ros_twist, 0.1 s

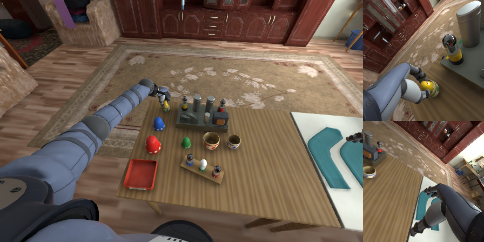R 463 -405 294, 0 0 -100, 100 0 0, 96, tips 15 -12 123, 21 106 124, 4 106 125, -13 107 122, -28 104 102. L 727 310 63, 5 -1 -100, -99 16 -5, 20, tips 15 -29 124, 24 -64 125, 6 -65 125, -10 -43 56, -22 -41 51. Base. Head 17 50. Camera 124 22 683, 61 19 -77, 29 -96 0

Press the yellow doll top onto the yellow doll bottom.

right_twist: {linear: {x: 0.000, y: 0.000, z: 0.000}, angular: {x: 0.00, y: 0.00, z: 0.00}}
right_gripper: {position: 0.096}
right_thumb: {thumb_x: 0.000, thumb_y: 0.000, thumb_z: 0.000}
right_index: {index_x: 0.000, index_y: 0.000, index_z: 0.000}
right_middle: {middle_x: 0.000, middle_y: 0.000, middle_z: 0.000}
right_ring: {ring_x: 0.000, ring_y: 0.000, ring_z: 0.000}
right_little: {little_x: 0.000, little_y: 0.000, little_z: 0.000}
left_twist: {linear: {x: -0.001, y: -0.001, z: -0.008}, angular: {x: 0.00, y: 0.00, z: 0.00}}
left_gripper: {position: 0.020}
left_thumb: {thumb_x: -0.001, thumb_y: 0.041, thumb_z: 0.010}
left_index: {index_x: 0.000, index_y: -0.030, index_z: 0.010}
left_middle: {middle_x: 0.000, middle_y: -0.020, middle_z: 0.010}
left_ring: {ring_x: 0.000, ring_y: 0.000, ring_z: 0.000}
left_little: {little_x: 0.000, little_y: 0.000, little_z: 0.000}
cmd_vel: {linear: {x: 0.000, y: 0.000}, angular: {z: 0.00}}
head: {pan: 0.00, tilt: 0.00}
